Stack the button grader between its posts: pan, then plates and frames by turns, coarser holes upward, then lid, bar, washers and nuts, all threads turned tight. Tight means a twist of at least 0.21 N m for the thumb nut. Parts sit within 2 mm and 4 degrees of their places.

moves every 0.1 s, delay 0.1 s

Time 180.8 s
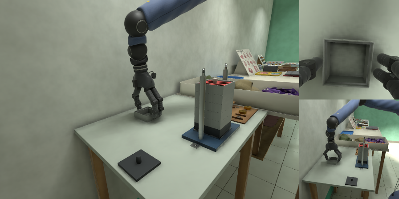C517 R492563412508599507568500427096t500440677i515560678m485556678e583429421

R501501499t500503500i500496500m500495500
R501499499t500504500i500495500m500495500
Rt500499500i500495500m500499500
Ri500495500
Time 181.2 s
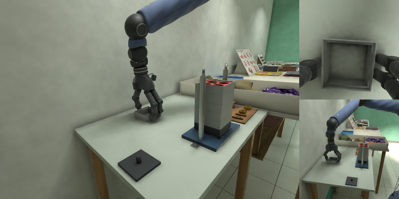C517 R492565412508599507568500427089t500442677i515555678m485552678e583430421

Ri500495500
Ri500495500
Rt500503500i500499500m500498500
Rt500507500i500498500m500496500
Rt500511500i500495500m500493500
R501497499i500494500m500493500
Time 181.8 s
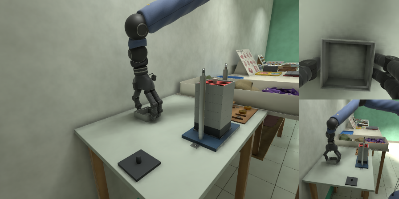C517 R492565412508599507568500427087t500442677i515551678m485551678e583430421

R501488498t500510499i500492499m500492499
R503477497
R511467492e508481502
R520461487t500510500m500493500e515475506
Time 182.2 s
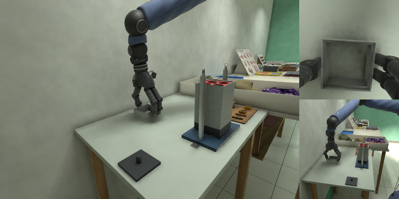C517 R493561411508599507568500427086t500443676i515550678m485550678e584427422

R528460483
R531462480
R532463479
R531463477
